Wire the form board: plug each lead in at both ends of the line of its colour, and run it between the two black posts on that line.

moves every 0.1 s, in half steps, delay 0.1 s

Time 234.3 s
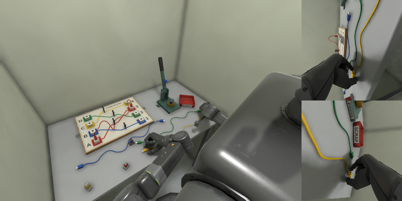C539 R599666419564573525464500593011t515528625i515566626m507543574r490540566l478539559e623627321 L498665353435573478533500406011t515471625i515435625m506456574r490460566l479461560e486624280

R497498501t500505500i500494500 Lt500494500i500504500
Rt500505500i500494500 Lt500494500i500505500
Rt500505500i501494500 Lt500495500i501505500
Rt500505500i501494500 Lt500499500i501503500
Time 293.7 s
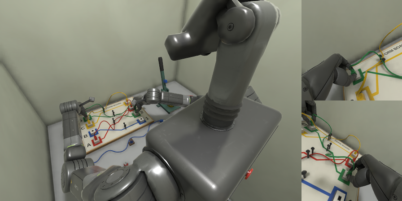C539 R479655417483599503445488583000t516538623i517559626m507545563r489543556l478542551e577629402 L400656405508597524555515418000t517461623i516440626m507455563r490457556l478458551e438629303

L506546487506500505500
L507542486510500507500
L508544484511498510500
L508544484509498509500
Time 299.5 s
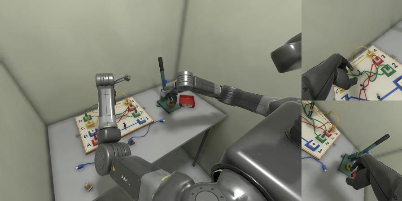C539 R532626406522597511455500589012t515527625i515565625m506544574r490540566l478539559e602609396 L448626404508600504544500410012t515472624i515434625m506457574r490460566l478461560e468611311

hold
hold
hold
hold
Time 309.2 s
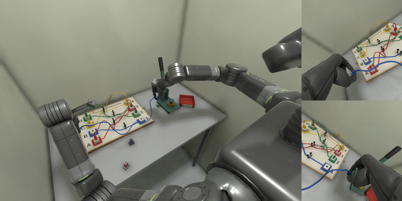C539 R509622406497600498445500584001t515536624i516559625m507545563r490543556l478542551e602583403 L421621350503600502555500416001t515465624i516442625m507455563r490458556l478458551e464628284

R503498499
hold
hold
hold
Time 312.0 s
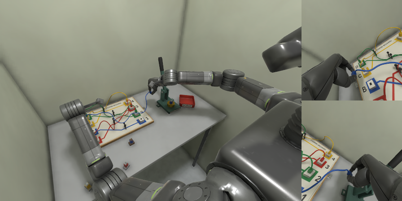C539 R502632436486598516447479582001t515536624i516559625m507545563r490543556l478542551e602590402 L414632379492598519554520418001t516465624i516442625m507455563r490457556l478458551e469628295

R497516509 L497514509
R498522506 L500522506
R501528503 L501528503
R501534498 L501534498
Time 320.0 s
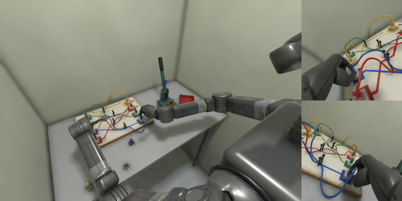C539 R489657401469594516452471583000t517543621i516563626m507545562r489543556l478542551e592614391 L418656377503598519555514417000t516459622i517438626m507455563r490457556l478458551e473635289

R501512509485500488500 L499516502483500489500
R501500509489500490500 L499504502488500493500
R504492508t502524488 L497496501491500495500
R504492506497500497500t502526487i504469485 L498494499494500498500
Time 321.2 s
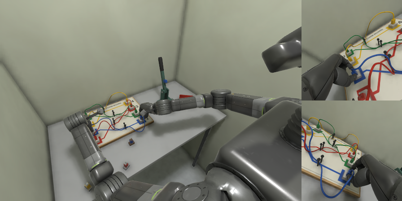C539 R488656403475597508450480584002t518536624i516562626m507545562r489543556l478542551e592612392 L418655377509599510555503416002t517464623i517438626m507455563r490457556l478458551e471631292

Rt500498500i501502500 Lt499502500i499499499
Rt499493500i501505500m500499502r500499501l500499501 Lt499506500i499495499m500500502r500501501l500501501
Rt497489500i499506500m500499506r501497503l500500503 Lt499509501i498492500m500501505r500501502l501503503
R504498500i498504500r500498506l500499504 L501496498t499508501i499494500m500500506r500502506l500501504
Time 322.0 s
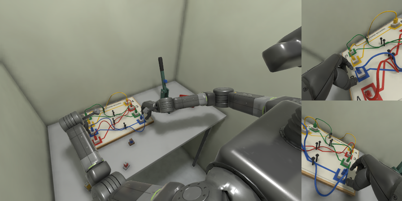C539 R494652406476597507450481585017t515524625i516568626m506544573r490540563l478539558e597608395 L413651373509599510555503416016t515475624i515431625m507457572r490461563l478461558e468629291

R549436516492498493500m500500502r500500502 L470438455497500501500m500500502l501500502
R548424509491498490500r500500502 L481426448496500500500
R542422496490496488500r500500502 L499422444r500499501e481488482
R532430484490496488500 L518432440496502500500r500499501
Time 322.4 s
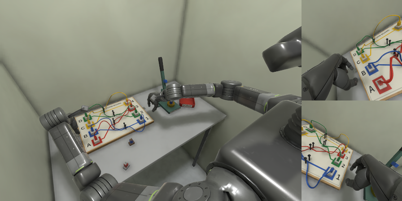C539 R504637408483599501448490585017t515525625i516568626m506544574r490540565l479539559e604600400 L408637362509599508555502416016t515475624i515431625m507457574r490461565l479461559e463625287

R521446478492498488500e496462511 L532450442
R513464477493498489500 L537466446
R508482477495498492500 L536484456496500499500r500500501
R506490483495498496500 L530492466
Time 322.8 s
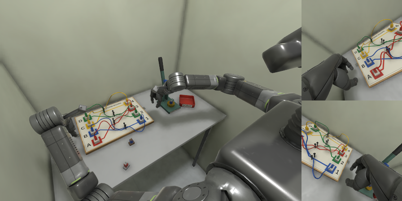C539 R508629403490599495446499584017t515525625i516568626m506544574r490540566l479539559e603594402 L415629351508599506554500416016t515475624i515431625m507457574r490460566l479461560e462628280

R505496493496500499500 L519496484
L508498495
hold
hold
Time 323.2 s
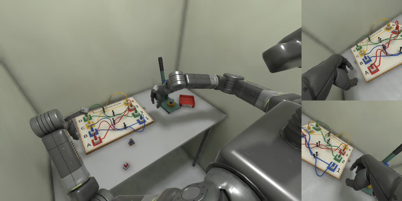C539 R508629402491599494446500584017t515525625i516568626m506544574r490540566l479539559e603594402 L417629348509599505554500416016t515475624i515431625m507457574r490460566l479461560e463629278

hold
hold
R503498499
hold
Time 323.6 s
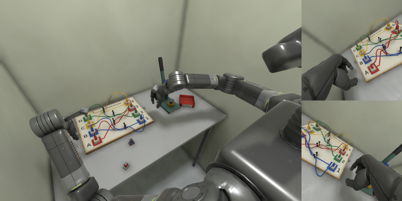C539 R508629402491599494446500584017t515525625i516568626m506544574r490540566l479539559e603594402 L417629348509599505554499416016t515475624i515431625m507457574r490460566l479461560e463629278

R503498499
hold
hold
hold
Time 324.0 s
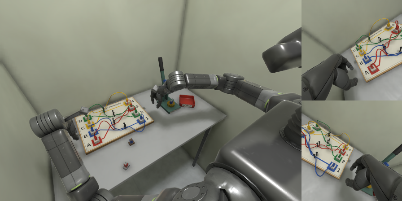C539 R508629402491599494446500584017t515525625i516568626m506544574r490540566l479539559e603594402 L417629348509599505554499416016t515475624i515431625m507457574r490460566l479461560e463629278

done
